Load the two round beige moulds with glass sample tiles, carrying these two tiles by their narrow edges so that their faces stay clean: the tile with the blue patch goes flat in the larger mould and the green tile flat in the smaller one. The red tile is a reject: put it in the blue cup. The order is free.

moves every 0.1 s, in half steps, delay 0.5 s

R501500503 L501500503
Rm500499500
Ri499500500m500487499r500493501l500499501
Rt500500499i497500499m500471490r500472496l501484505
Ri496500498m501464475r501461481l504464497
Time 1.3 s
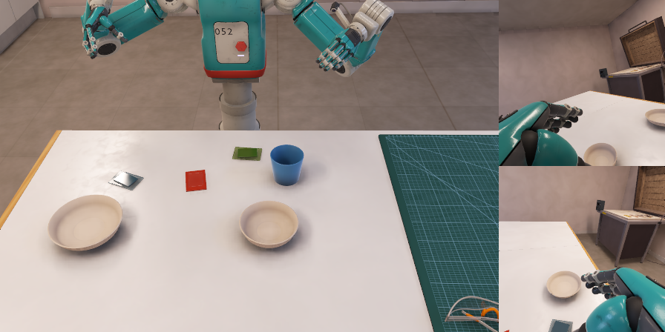C540 R422604479555568451433501426063t510492581i514569582m503570583r492570580l481569568e399623536 L534607463425563482511539591064t510508581i514431582m503430583r492430580l481431568e560633519

Rt500500498i497500498m502474472r502467465l505460479
Rm501488480r501484469l503475470
Rr501497482l501493476
Rm500499495l500501490
Rl500500498
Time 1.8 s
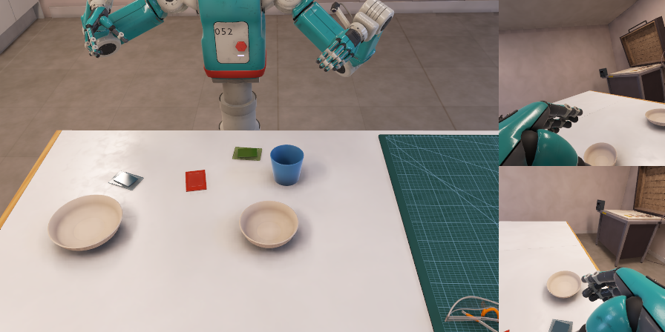C540 R423604479555568451433501426055t510493581i512568582m502547577r492551579l482559572e399623536 L534607463425563482511539591064t510508581i514431582m503430583r492430580l481431568e560633519

R498504504l500500499 L499502502
R499516502m500500499e493504512 L499516502e507512503
R499530502l500500498e487514516 L499532502e513526505
R501544503e490528513 L501544503e513538505
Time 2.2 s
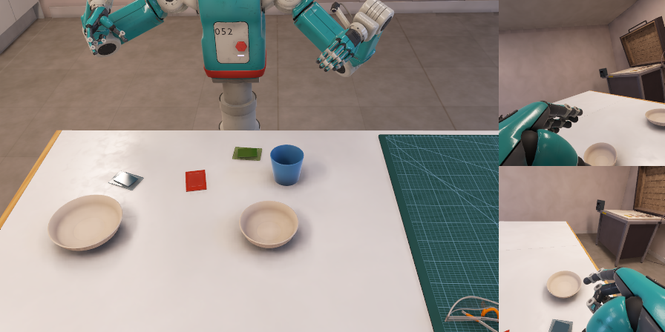C540 R423604479555568451433501426046t510493579i510569580m504529552r493527544l486525542e399623536 L534607463425563482511539591064t510508581i514431582m503430583r492430580l481431568e560633519

R501554503e495544511 L501552503e510544508
R501554503e500548506 L501554503e508546508
R498548504e498544504 L501548503e507542505
R498540504e497538501 L501542503e506538500
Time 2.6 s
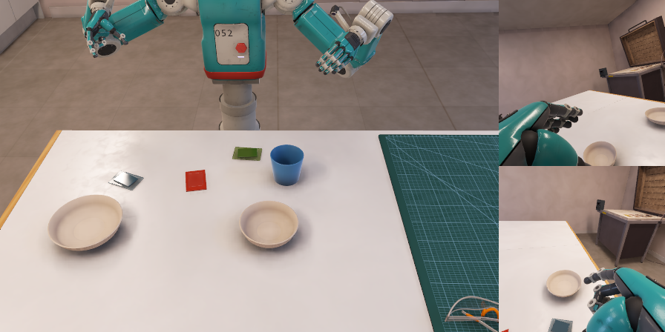C540 R422606479555568451433501426046t510493579i510569580m504529549r494527544l486526541e398624538 L534610463425563483511539592064t510508581i514431582m503430583r492430580l481431568e561634520

R501540503e496536498 L498538504e505538498
R501542503e496540498 L498540504e506538500
R500540504e498540499 L501540503e508538501
R500532504e494530498 L501532503e510532497
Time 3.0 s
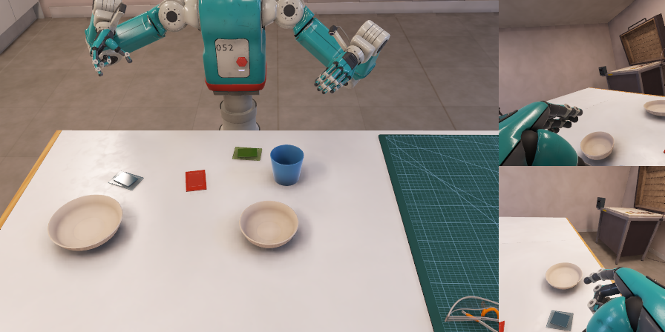C540 R423618479555568451433501426046t510493579i510569580m504529549r494527544l486525540e397633540 L534621463425563482511539591064t510508581i514431582m503430583r492430580l481431568e563643522

R500518504e494516498 L500518504e510520497
L500504504e505504498
R498498504
hold
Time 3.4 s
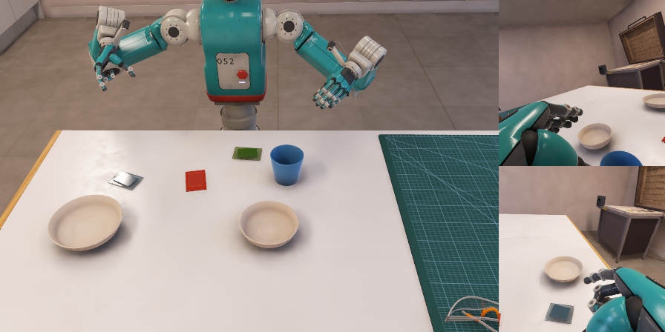C540 R422627479555568451433501426046t510493579i510569580m504529549r494527544l486525540e397642540 L534630463425563482511539591064t510508581i514431582m503430583r492430580l481431568e565652523

hold
hold
R502500501
R508498501499498493500
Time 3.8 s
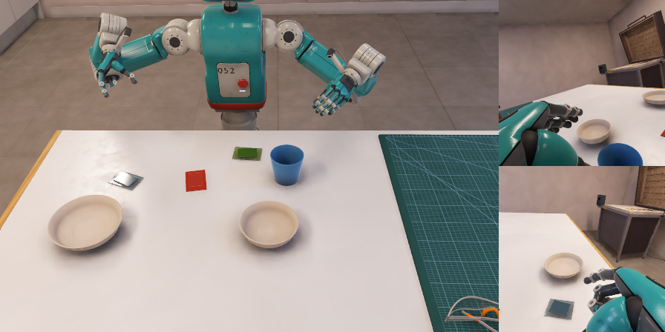C540 R423630479555568451433501426046t510493579i510569580m504529549r494527544l486525540e396646540 L534633463425563482511539591064t510508581i514431582m503430583r492430580l481431568e566656523

R517494501499494482500
R529492499500490468500
R540486497500486452500
R550478499501484440500e503504493
R558468502505480424500e504504491
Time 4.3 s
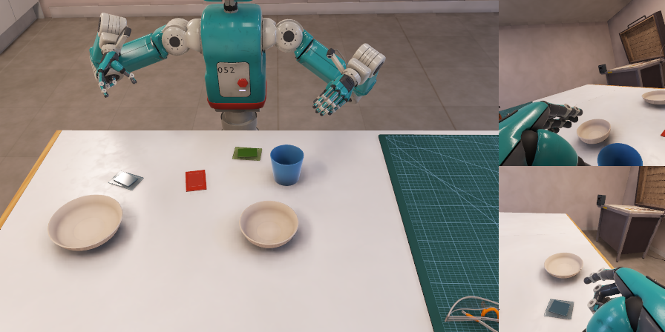C540 R423630479555568451433501426046t510493579i510569580m504529549r494527544l486525540e396646540 L534633463425563482511539591064t510508581i514431582m503430583r492430580l481431568e566656523

R562456506513476410500e504508484
R560442512521472396500e507510479
R552428515530468385500e509510478
R539414516544462373500e511510474
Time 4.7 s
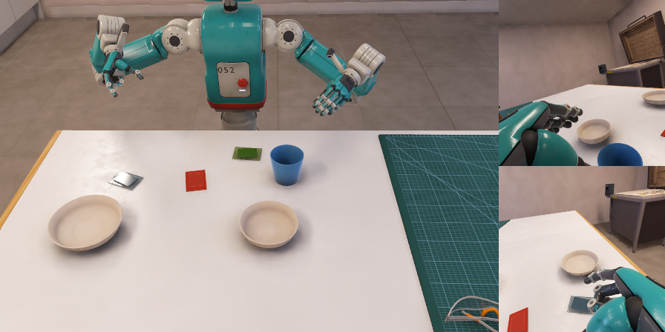C540 R429628479572553455440515421046t510493579i510569580m504529549r494527544l486525540e397647538 L534633463425563482511539591064t510508581i514431582m503430583r492430580l481431568e566656523

R523404512558454364500e513510469
R504402502574442357500e516510461
R483406482591430352500e519508454
R473420454609414350500e525504443
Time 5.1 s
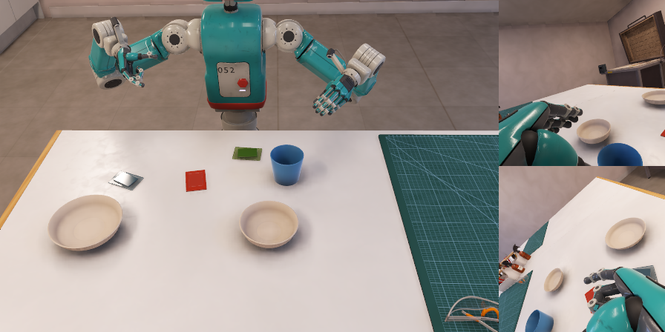C540 R442617480596500472476551417046t510493579i510569580m504529549r494527544l486525540e397649535 L534634463425563482511539591064t510508581i514431582m503430583r492430580l481431568e566656523

R482444423624400352500
R508472395631392361500
R544502382636392374500
R581528382641396387500
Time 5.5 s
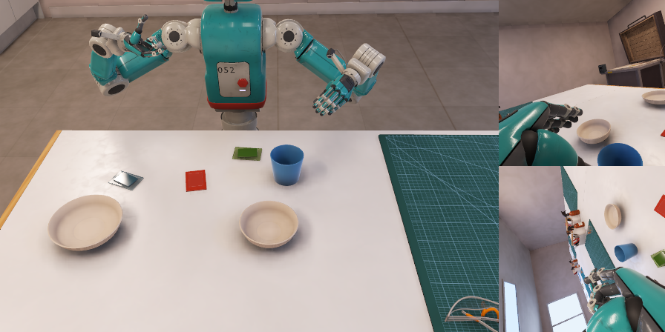C540 R447596482562424482562562451046t510493579i510569580m504529549r494527544l486525539e400650529 L534633463425563482511539591064t510508581i514431582m503430583r492430580l481431568e566656523

R612550397645408400500
R633572418648424414500e548444440
R639590445650446430500e544432451
R625602469648474444500e547430459
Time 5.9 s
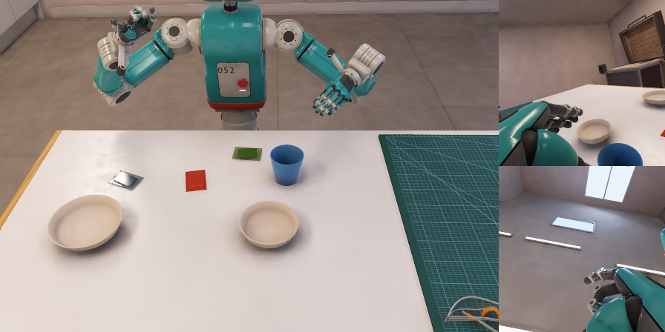C540 R442583464503432427589468533046t510493579i510569580m504529549r494527544l486525539e406650516 L534633463425563482511539591064t510508581i514431582m503430583r492430580l481431568e566656523

R601610492642500461500e550428467
R568610508629526475500e546426478
R530602521613548488500e545426486 Le499502497
R496586526596566498500e544428494
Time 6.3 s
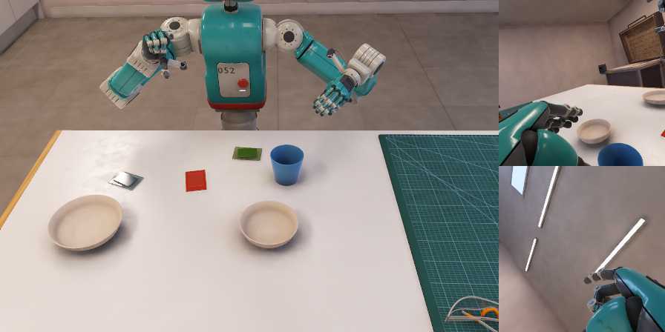C540 R465596441543516411517402491046t510493579i510569580m504529549r494527544l486525539e416641502 L534634463425563482511539591064t510508581i514431582m503430583r492430580l481431568e566656523

R469566528578578506500e544436499
R448546531557586513500e542440504
R439526533541586517500e536448508
R435508532527582520500e532454511
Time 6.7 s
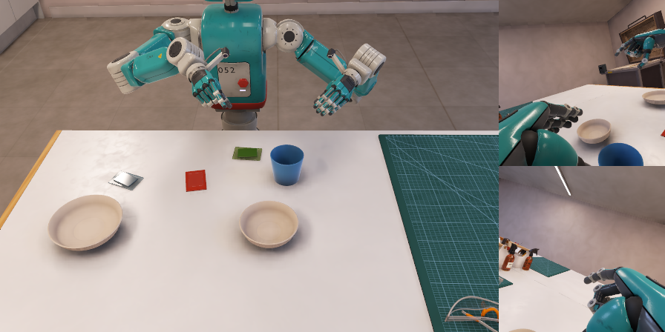C540 R488620438561568459490456411046t510493579i510569580m504529549r494527544l486525539e426626495 L534634463425563482511539591064t510508581i514431582m503430583r492430580l481431568e566656523

R440494531518574520500e530464510
R447486530510564517500e526470511
R454484527505552515500e520476510
R466486520499540513500e517482507
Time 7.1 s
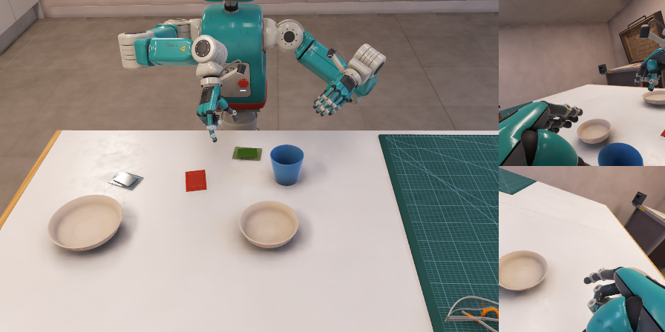C540 R483636444542588478440508420046t510493579i510569580m504529549r494527544l486525539e434611495 L534634463425563482511539591064t510508581i514431582m503430583r492430580l481431568e566656523

R479490515499526508500e514490503
R487494510500512504500
hold
hold
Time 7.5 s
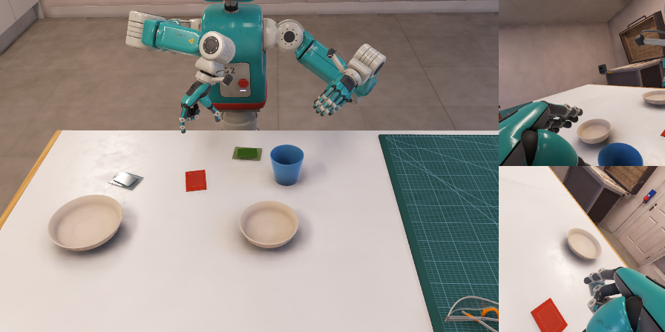C540 R470636450516595475406506466046t510493579i510569580m504529549r494527544l486525539e439602498 L534634463425563482511539591064t510508581i514431582m503430583r492430580l481431568e566656523

hold
hold
R498500504
R498500506
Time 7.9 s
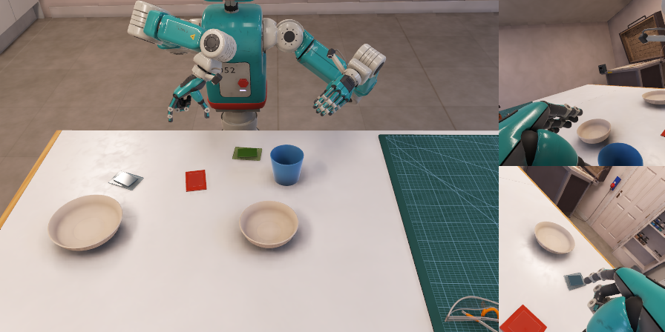C540 R464634453504596473401500486046t510493579i510569580m504529549r494527544l486525539e441599499 L534634463425563482511539591064t510508581i514431582m503430583r492430580l481431568e566656523

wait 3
R496528505t500503498i500496497 L513496501506494492500
R496560505t500508500i500494501 L529494497514486482500
R498580506t501524501i501477500m500500498r500500499l501501499 L538494496519482475500
R498588506t500501498i500500498m500500499r499500500l501500500 L541494495520484472500
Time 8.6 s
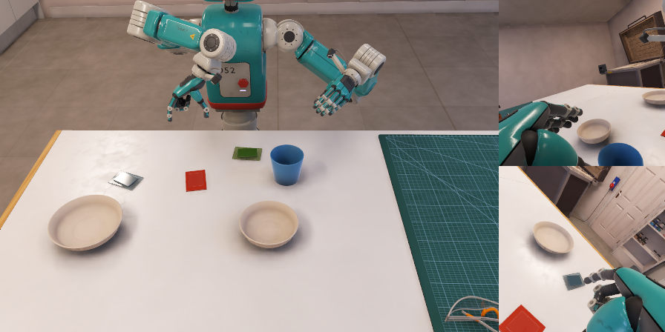C540 R464634453504596473401500486046t510493579i510569580m504529549r494527544l486525539e441599499 L534634463425563482511539591064t510508581i514431582m503430583r492430580l481431568e566656523

R495590507t500512500i501487498r500500499l500500499 L542494493520484472500
R496588505t500489497i500511497m500500501r500500501l500500501e505542483 L542494493522484472500
R498580506t500503500i500497500r501500500l500500499e511538485 L543494496522486472500
R498568506498502499500t501516496i501485496m500500498r500500498e508542486 L543494496522486472500
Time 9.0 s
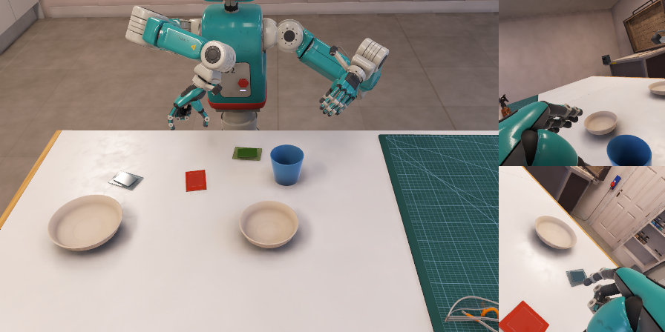C540 R464642453504596473401500486038t510498579i510564580m504529549r494527544l486526539e440602498 L539633462431571482508532594064t510508581i514431582m503430583r492430580l481431568e568653523

R498540506t500497499i500502499m500500501r499500500l501500500e504532491 L539494494521488474500
Rt500505500i501495498m500500499r500500499l500500499 L532496496517490479500
Rt500490495i500511495m500500501r500500501l500500501 L518496499510496487500
R499498502t500489497i500512499r500500501 L506498502504498495500
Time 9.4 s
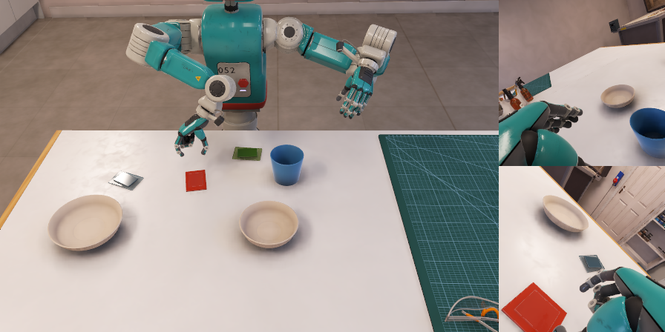C540 R463661454504596473401500486029t510504579i510558579m504529549r494527543l486526539e439610494 L548632460449585488502515599064t510508581i514431582m503430583r492430580l481431568e573642522

Ri499513501m500500501
hold
hold
L497498503
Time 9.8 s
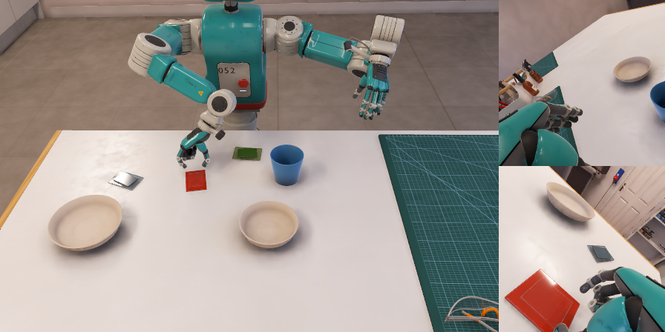C540 R463668454504596472401500487021t510509579i511552577m504529548r493527542l486526538e439616492 L557632459465594497495501600064t510508581i514431582m503430583r492430580l481431568e572635518

hold
hold
hold
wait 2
R497518503
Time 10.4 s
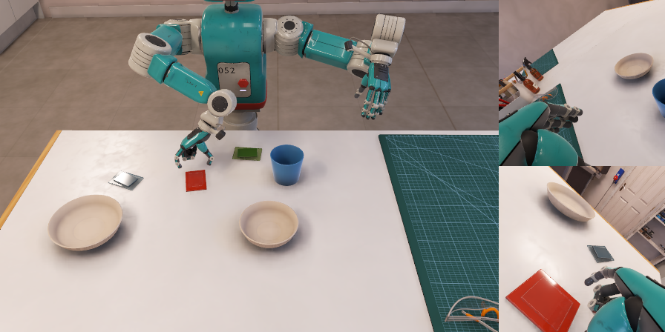C540 R464668454504596472401500487039t510497576i510565577m504529549r493527543l486526539e440616492 L557632459466594498495500600064t510508581i514431582m503430583r492430580l481431568e571635517

R497534503503498499500
R497532503e501534492
R497522503500500500500e500530496
R498516504e503520497
R499512502
R499510502
Rt499502499i500495497
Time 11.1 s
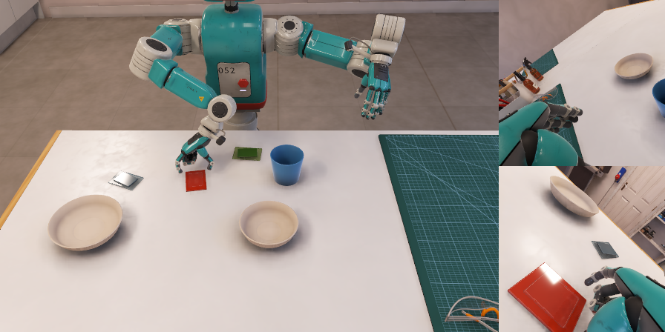C540 R463673454504596473401500486039t510497576i510565577m504529549r493527543l486526539e440618492 L557632459466594498495500600064t510508581i514431582m503430583r492430580l481431568e571635517

Rt499505497i500494496
R497508501t499506497i500493497
Rt499507498i500495499
Rt499505500i500495500
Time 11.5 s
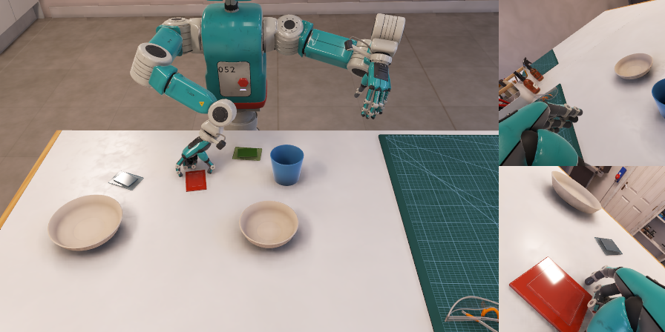C540 R463675454504596473401500486039t511498575i510566576m504529549r493527543l486526539e439622491 L557632459466594498495500600064t510508581i514431582m503430583r492430580l481431568e571634517

Rt499505500i500495500
Rt499502500i500499500
Rt498505500i500496500
Rt498506500i500494500m500500498r500500498l500500498
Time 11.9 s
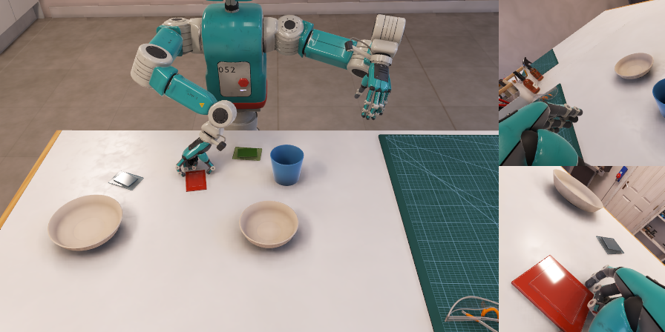C540 R464676454505596473401501486032t511502572i510559573m504529549r493527543l486526539e439622491 L557632459466594498495500600064t510508581i514431582m503430583r492430580l481431568e571635517

hold
Rt499506500i501493500m500500498
Rm500500498r500500498l500501499
hold
R498502504502500501500
R499494502513498501500
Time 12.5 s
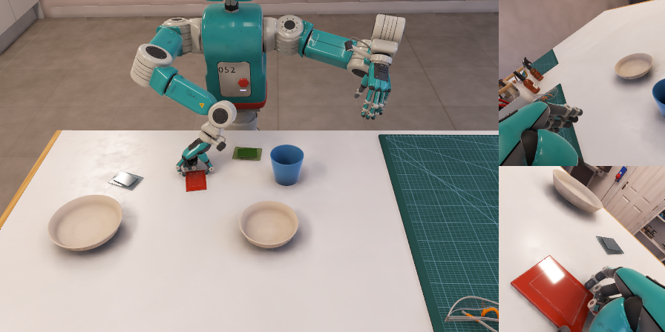C540 R463676454504596473401500486028t511505572i510557572m504529548r493527542l486526538e439622491 L557632459466594498495500600064t510508581i514431582m503430583r492430580l481431568e571635517

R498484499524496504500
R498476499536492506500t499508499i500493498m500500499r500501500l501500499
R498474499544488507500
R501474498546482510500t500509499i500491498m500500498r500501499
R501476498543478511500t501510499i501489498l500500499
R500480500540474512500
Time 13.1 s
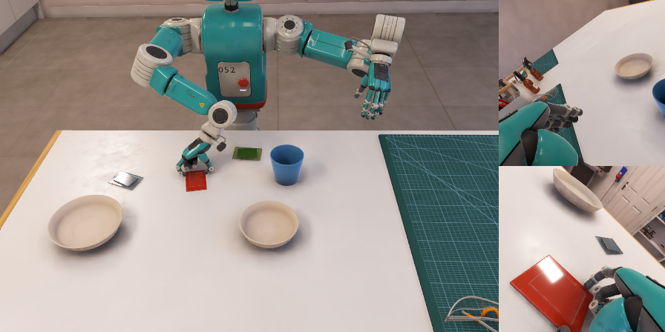C540 R463676454504597477401500486027t511505572i511556573m504529546r493527540l486527537e440622491 L557632459466594498495500600064t510508581i514431582m503430583r492430580l481431568e571635517

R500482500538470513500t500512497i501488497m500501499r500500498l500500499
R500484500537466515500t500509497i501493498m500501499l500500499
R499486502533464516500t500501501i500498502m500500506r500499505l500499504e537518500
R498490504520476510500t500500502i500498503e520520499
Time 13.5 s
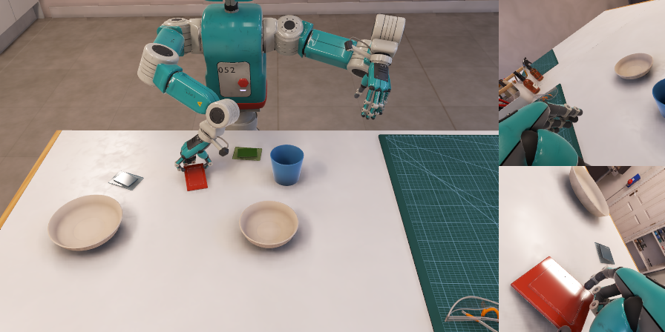C540 R463671454498600507403500477027t510506573i510557573m504529544r493527540l486527536e445621491 L557632459466594498495500600064t510508581i514431582m503430583r492430580l481431568e571635517

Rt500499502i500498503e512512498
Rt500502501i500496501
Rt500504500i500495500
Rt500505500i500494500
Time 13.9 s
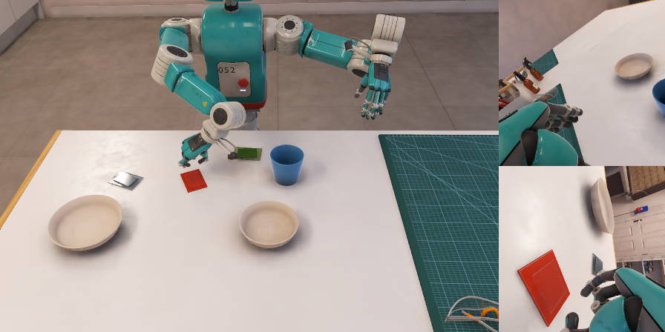C540 R464667453484593533410500457009t511518570i512544570m504529543r494528538l486527535e453622491 L557632459466594498495500600064t510508581i514431582m503430583r492430580l481431568e571634517

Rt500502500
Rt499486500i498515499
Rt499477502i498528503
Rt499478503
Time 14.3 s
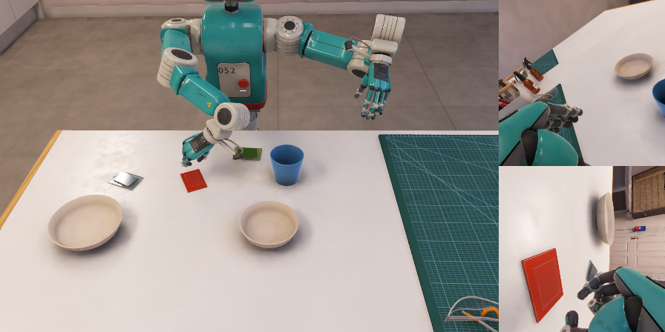C540 R464666453476589539415500448006t511519572i511541573m504529549r494527544l486526539e454624491 L557632459466594498495500600064t510508581i514431582m503430583r492430580l481431568e571635517

hold
hold
hold
hold
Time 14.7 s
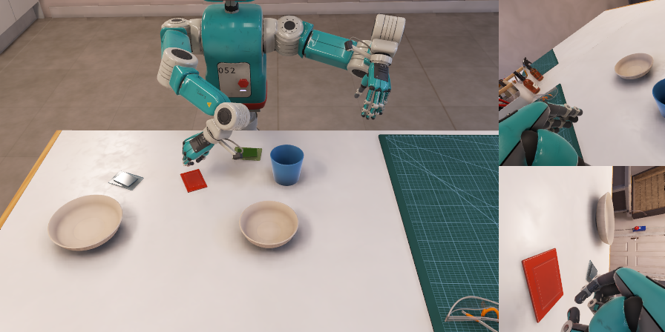C540 R464666453476589539415500448005t511519573i512540574m504529549r494527544l486526539e455624491 L557632459466594498495500600064t510508581i514431582m503430583r492430580l481431568e571635517

hold
hold
hold
hold
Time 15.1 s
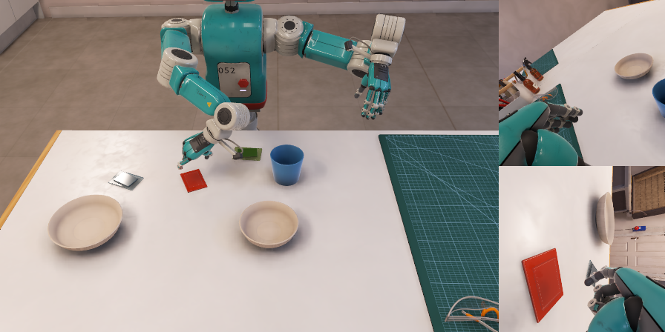C540 R464666453476589539415500448039t510498576i510565577m504529549r494527544l486526539e454624491 L557632459466594498495500600064t510508581i514431582m503430583r492430580l481431568e571635517

R495498507
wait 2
R498498506498500499500
R495492507484504491500
R490486509469508481500
R487488510459510474500
R488494508452512474500
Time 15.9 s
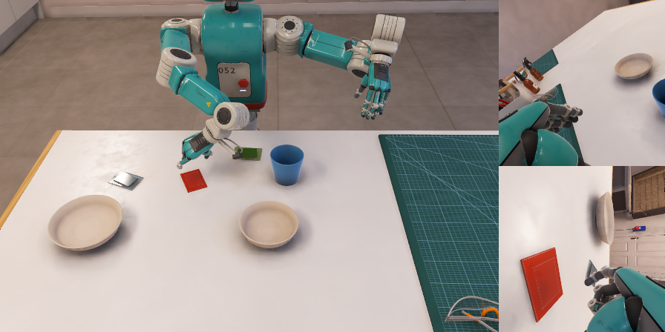C540 R463666454476589539415500448039t510497576i510565577m504529549r494527544l486526539e454624491 L557632459466594498495500600064t510508581i514431582m503430583r492430580l481431568e571635517

R490502509448512474500e444488509
R490508509450512475500
R490516509453512477500
R491522507460510481500
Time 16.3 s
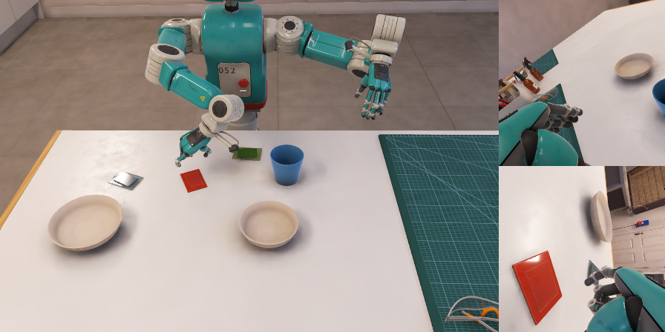C540 R463664454486596525413500451039t510497576i510565577m504529549r494527544l486526539e448621491 L557632459466594498495500600064t510508581i514431582m503430583r492430580l481431568e571635517

R494516504476506490500
hold
R499500502
hold
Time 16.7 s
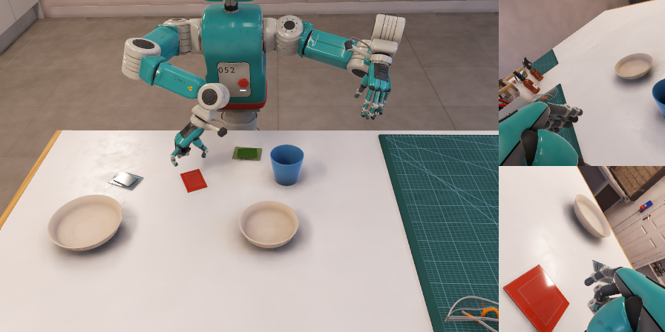C540 R461665454505599489409500459039t510497576i510565577m504529549r494527544l486526539e434618493 L557632459466594498495500600064t510508581i514431582m503430583r492430580l481431568e571635517

hold
hold
hold
R500500500
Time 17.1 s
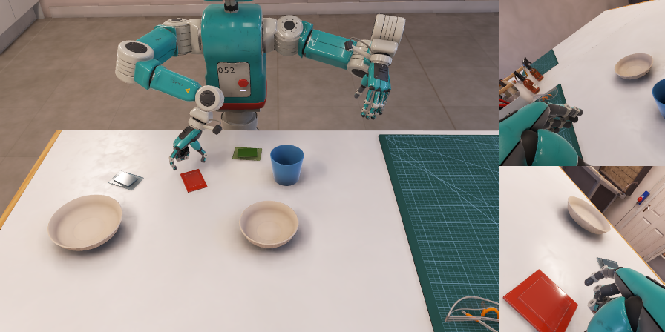C540 R461668454510596475407500462039t510497576i510565577m504529549r494527544l486526539e429621494 L557632459466594498495500600064t510508581i514431582m503430583r492430580l481431568e571635517

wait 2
R497498503
hold
R499508502
R499528502499500497500
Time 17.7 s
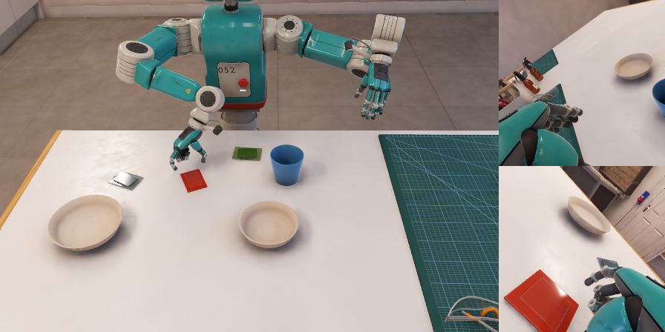C540 R461668454510596475407500462039t510497576i510565577m504529549r494527544l486526539e430621494 L557632459466594498495500600064t510508581i514431582m503430583r492430580l481431568e571635517

R498536504
R497528503
R497518501
R499512502
R498508504
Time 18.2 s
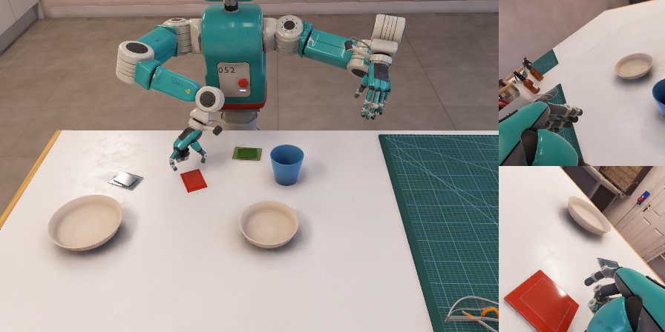C540 R461669454510596475407500462039t510497576i510565577m504529549r494527544l486526539e430621494 L557632459466594498495500600064t510508581i514431582m503430583r492430580l481431568e571635517

Rt500499501
Rt499504497i499494496
hold
R497506501t499505497i500494497
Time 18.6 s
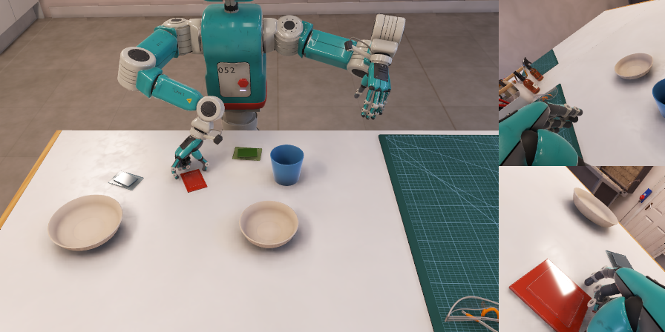C540 R461675454511596474407501462039t510497576i510565577m504529549r494527544l486526539e430625493 L557632459466594498495500600064t510508581i514431582m503430583r492430580l481431568e571635517

Rt499506499i500495500
Ri500495500
Ri500495500
Ri500499500
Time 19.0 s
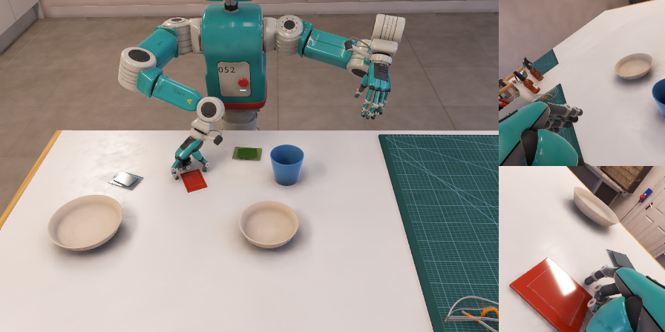C540 R461675454511596474408501462038t511498575i510564576m504529549r494527544l486526539e430625493 L557632459466594498495500600064t510508581i514431582m503430583r492430580l481431568e571635517

Rt500507499i501495499m500500499r500500499
Rm500500498r500500498l500500498
Rt499507499i500494499
Rt499507499i501492499m500500498r500500498
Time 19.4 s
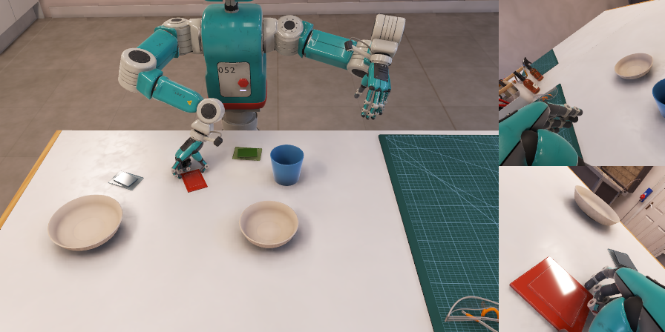C540 R461676454511596474407501462029t511504572i510556573m504529549r494527544l486526539e430625493 L557632459466594498495500600064t510508581i514431582m503430583r492430580l481431568e571635517

Rt499507499i501490499m500500498r500500498l501500498
Rt499508499m500500498
R497496501506500502500t499509498i501489498m500500498r500500498
R498486499518498508500t499510499i501488498m500500498l500501499
R500476500529494514500t499511498i501487497m500500498r500500498
R502472501538488518500
R501474498544484520500
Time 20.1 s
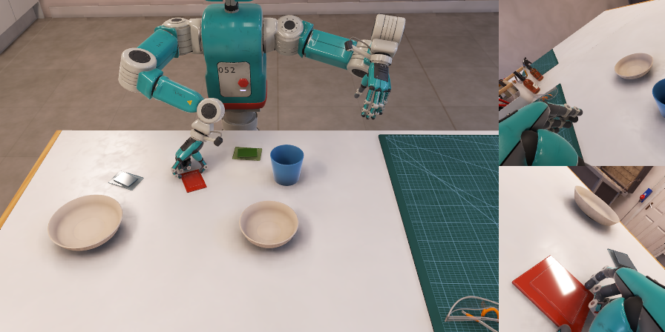C540 R461676454511596474407501462027t511506572i510557572m504529546r494527541l486526537e430625493 L557632459466594498495500600064t510508581i514431582m503430583r492430580l481431568e571635517

R501476498543478522500i502486497m500500498r500501499l500500499
R500478500540472523500e544488492
R500480500536468523500
R502482501533466524500
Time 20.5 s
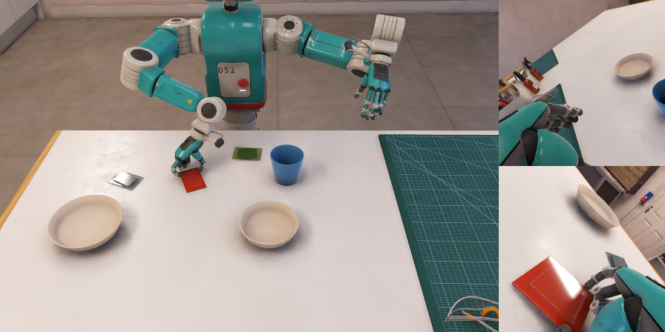C540 R461674453506599486408500460027t511506573i510557573m504529544r494527539l486527535e433624493 L557632459466594498495500600064t510508581i514431582m503430583r492430580l481431568e571635517

R502484501530464527500
R501486503525462528500
R501486503522460526500
R500488504520458525500
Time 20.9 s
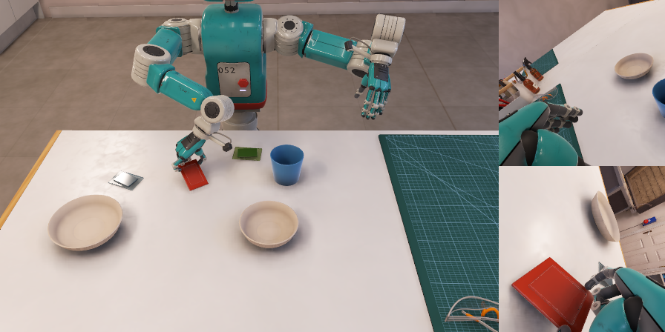C540 R461669453489598517416500446027t511506573i510557573m504529542r494527538l486527535e440621491 L557632459466594498495500600064t510508581i514431582m503430583r492430580l481431568e571635517

R502488505517456527500
R502490505515456528500
R502490505512456529500
R502472505508462523500e504476506
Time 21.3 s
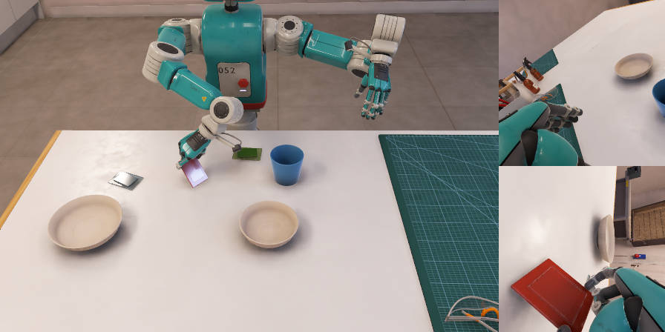C540 R461665453464588532432500426027t511506573i510557573m504529542r494527538l486527534e447620491 L557632459466594498495500600064t510508581i514431582m503430583r492430580l481431568e571635517

R502440505504472512500e500456511
R516422504501474507500
R535418504501464503500
R549432503500454500500
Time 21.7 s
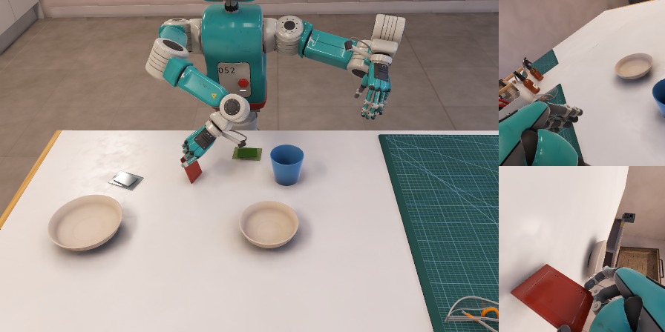C540 R461662453438574527459500409027t511506573i510557573m504529542r494527538l486527534e449618491 L557632459466594498495500600064t510508581i514431582m503430583r492430580l481431568e571635517

R555450503498448499500
R557466504498446499500
R555476503500446500500
R555484503500446500500
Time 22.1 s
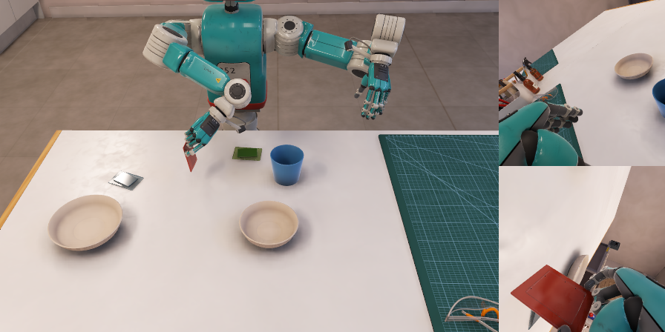C540 R463652453425565513483500402027t511506573i510557573m504529542r494527538l486527534e449610494 L557632459466594498495500600064t510508581i514431582m503430583r492430580l481431568e571635517

R555486503500446500500e505492504
R555488503500448500500
R555492503500448500500
R554494501499446497500
